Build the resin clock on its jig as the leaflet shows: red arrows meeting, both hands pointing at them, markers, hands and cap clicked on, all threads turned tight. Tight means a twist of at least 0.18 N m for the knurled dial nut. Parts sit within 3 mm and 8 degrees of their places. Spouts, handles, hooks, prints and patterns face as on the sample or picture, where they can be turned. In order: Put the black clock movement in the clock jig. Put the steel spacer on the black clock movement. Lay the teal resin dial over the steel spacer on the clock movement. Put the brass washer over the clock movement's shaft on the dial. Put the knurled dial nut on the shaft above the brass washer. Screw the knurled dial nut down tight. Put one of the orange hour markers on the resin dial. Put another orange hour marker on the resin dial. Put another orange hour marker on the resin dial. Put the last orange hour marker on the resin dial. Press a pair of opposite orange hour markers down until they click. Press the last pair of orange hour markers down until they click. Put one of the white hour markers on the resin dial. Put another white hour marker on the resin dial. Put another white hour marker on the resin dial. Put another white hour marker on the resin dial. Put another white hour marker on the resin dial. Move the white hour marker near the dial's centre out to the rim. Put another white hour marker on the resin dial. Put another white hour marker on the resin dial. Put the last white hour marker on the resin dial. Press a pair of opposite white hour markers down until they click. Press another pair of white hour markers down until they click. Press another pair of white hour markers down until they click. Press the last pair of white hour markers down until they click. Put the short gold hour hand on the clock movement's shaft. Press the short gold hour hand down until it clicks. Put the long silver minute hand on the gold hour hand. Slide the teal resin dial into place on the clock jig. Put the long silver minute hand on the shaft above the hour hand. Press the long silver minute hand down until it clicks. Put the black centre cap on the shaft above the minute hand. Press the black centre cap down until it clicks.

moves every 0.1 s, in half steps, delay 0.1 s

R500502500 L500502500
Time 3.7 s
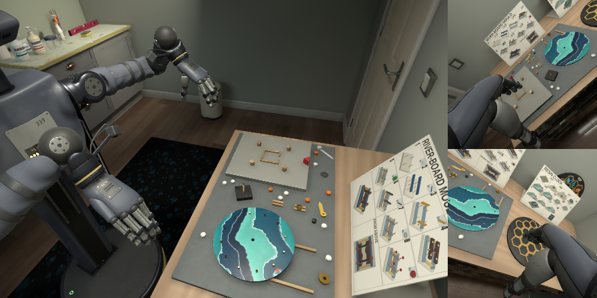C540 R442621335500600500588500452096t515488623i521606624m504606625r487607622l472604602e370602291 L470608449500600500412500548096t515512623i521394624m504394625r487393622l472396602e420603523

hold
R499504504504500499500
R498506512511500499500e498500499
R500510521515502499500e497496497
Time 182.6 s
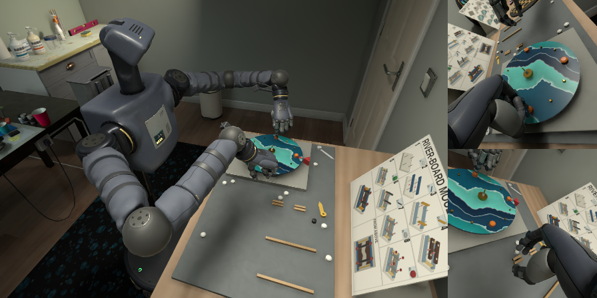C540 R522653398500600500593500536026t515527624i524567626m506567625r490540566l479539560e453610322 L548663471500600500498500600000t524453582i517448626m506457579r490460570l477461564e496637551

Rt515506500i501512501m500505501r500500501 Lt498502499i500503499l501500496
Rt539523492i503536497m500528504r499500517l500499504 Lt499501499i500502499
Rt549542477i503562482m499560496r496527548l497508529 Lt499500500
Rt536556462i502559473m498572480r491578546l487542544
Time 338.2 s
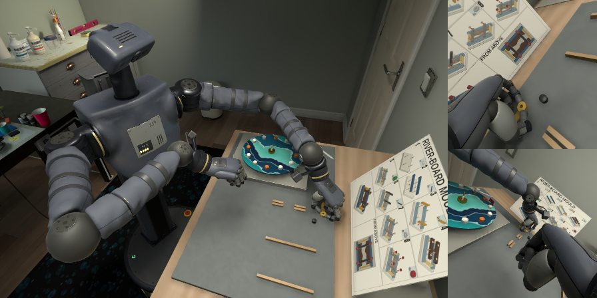C540 R502652392529595508596470501000t521544580i517547624m506544574r490540566l478539560e417611322 L573684378493599493432500573005t518468606i518440607m506456564r490459558l478459552e538632479

L497498501
L497494501
L497490501i501507497m500499500r499498499l500499499
L497480501
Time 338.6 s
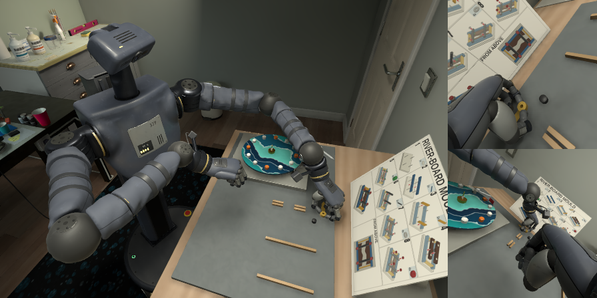C540 R502652392529595508596471501000t521544580i517547624m506544574r490540566l478539560e417611322 L573683378492599493432500573006t518468606i518440608m506455563r490458556l478459551e538632479

L497466501
L495454509498504499500
L488444524500514500500
L483450534500524500500
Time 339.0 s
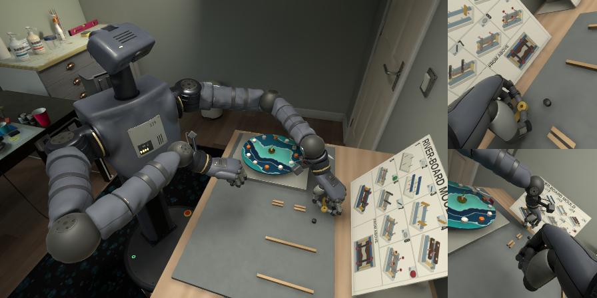C540 R502652392529595508596471501000t521544580i517547624m506544574r490540566l478539560e417611322 L572674380492599493435500576006t518468606i518440608m506455563r490457556l478458551e538629482

L481468540500532500500e499482529
L478488541500536500500
L478494541499538502500
L478496541499538502500
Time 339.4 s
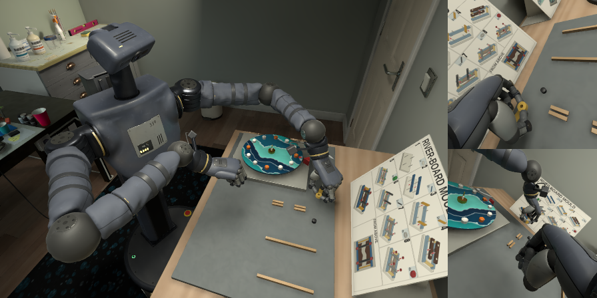C540 R502652392529595508596470501000t521544580i517547624m506544574r490540566l478539560e417610322 L568669387491599495453501588006t518468606i518440608m506455563r490457556l478458551e538626489

L480496542500538500500
L478496541500538500500
L478496541500538500500
L478496541500538500500
